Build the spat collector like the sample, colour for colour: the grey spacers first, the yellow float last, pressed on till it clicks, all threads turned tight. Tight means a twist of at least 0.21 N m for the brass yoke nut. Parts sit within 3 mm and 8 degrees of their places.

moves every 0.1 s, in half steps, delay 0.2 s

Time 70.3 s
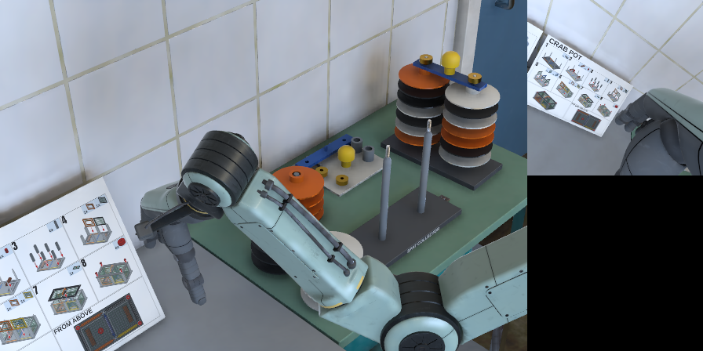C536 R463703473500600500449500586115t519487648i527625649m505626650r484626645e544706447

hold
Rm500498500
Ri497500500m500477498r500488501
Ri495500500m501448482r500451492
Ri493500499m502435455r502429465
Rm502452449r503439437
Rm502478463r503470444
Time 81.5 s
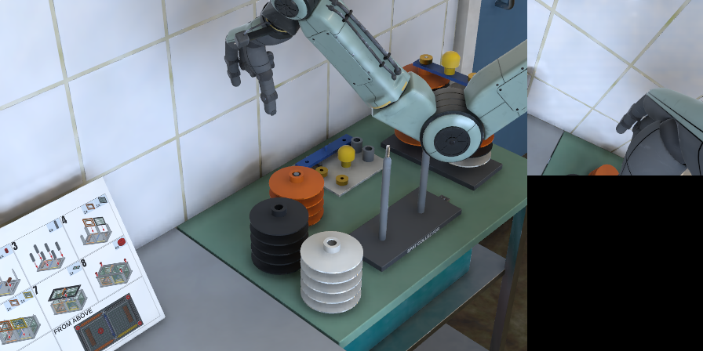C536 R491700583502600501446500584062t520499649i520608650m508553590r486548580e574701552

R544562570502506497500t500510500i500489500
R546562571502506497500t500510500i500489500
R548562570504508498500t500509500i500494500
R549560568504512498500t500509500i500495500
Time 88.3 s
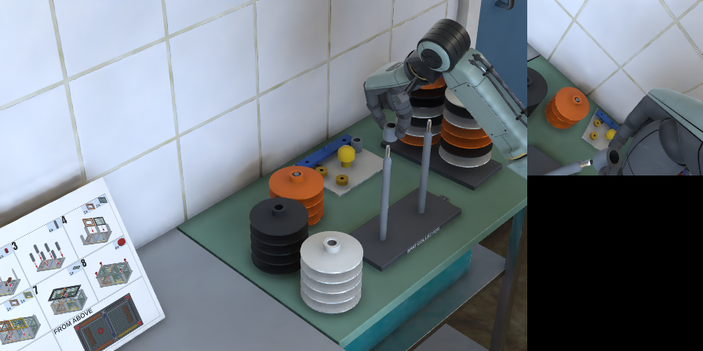C536 R553732601513598512435500576012t519533648i521573650m508553576r486551568e631728548

R497514501
R496530500
R496536500
R498536499
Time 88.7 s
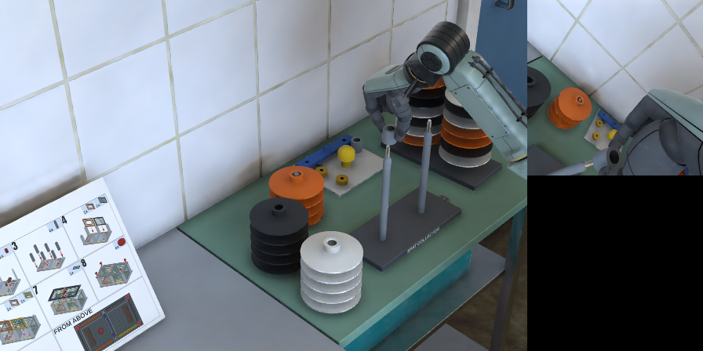C536 R553734601513598511435500576012t519533648i521573650m508553576r486551568e632729547

R502528501498498503500
R502520501494498506500
R503514502493500507500
R503508502491500511500
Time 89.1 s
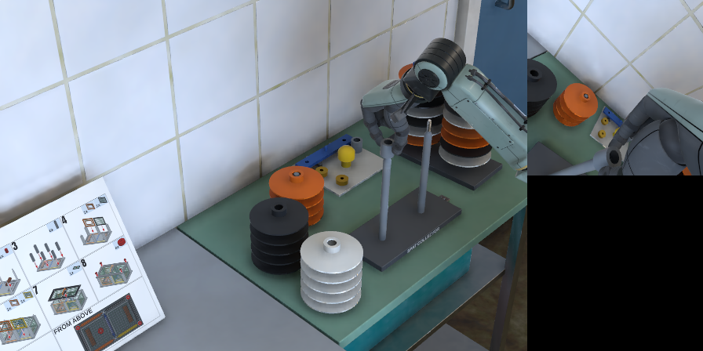C536 R553741601512599510435500576012t519533648i521573650m508553576r486551568e636729546

R503504502490500513500
R503506502489500514500
R503512502488500516500
R502518504487500518500t503511498m500501500r500501500
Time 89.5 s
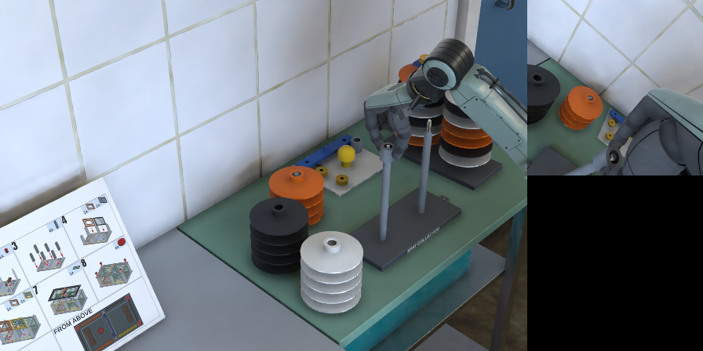C536 R553743601504600503434500576012t519533648i521573650m508553576r486551568e640729545

R504522505483500520500
R504524505482502522500
R504520505486502519500t503509498i501493499
R502518504488500516500t502508498i500494499
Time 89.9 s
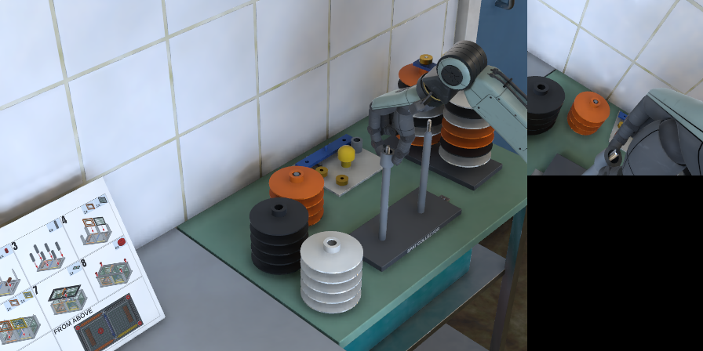C536 R553747601490599491434500576012t520533649i521573650m508554576r486552568e646729541

R502524501490500513500t501507499i500495499
R502532501491500511500t501505499i501495499m500500501
R501532503492500509500t500504499i500496499m500499502r500499501
R502528501495500509500m500499503r500499502
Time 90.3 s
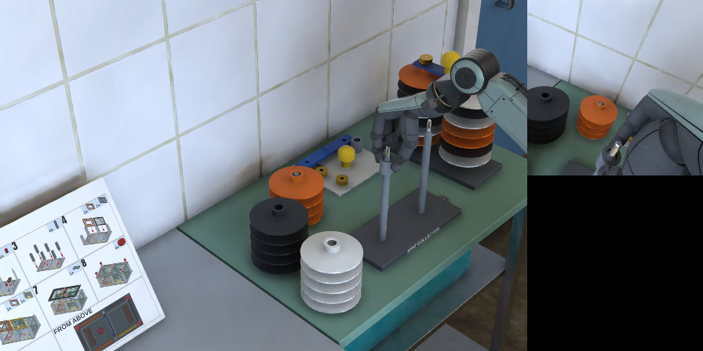C536 R553752601479596481435500576012t520533649i521574650m508554576r486552568e649729538

R502528501495500509500m500499503r500499503
R502534501493502507500m500500503
R502552501493502507500
R502574501495500509500
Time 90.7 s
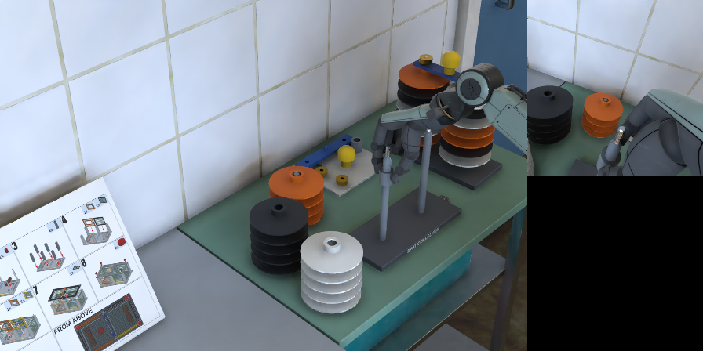C536 R553759602472593476435500576012t520533648i521574651m508553579r486551570e651729536

R502588501496500507500t501505499r500500501
R502594501t501506499i501494498
R502592501500500500500t501507499i501493498m500500499r500500499
R500584500t501508498i501493498m500500497r500501498
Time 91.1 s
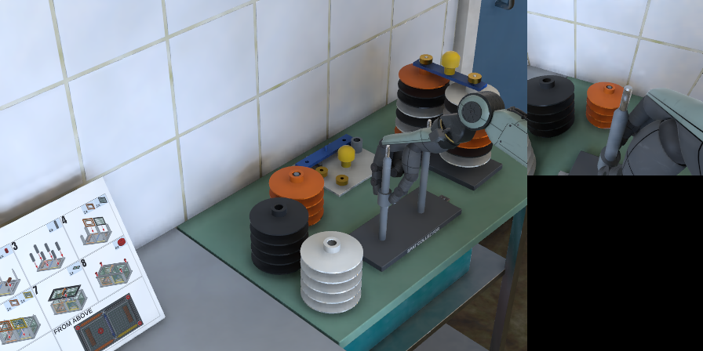C536 R554776602468591472435500576012t520533648i521574651m508553580r486551571e652729533

R500564500t501509498i501492498r500501497
R500542500t501507498i501493498
R500522500t500502500i500498500m500500501r500499501
R500508500t500499500i500501500m500500502
